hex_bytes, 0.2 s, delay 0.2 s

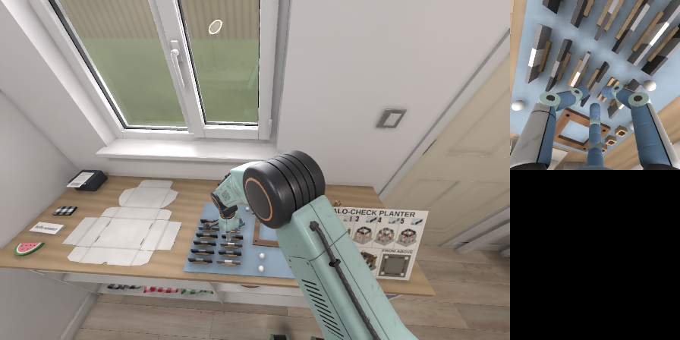R -105 719 362, 0 100 0, 5 0 100, 24, tips 0 -20 147, 17 10 147, -17 10 146. Base. Camera 790, 0 69 73, 100 0 0

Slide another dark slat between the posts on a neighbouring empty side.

8027FE841800800800D64800800800800800800800800800800800800
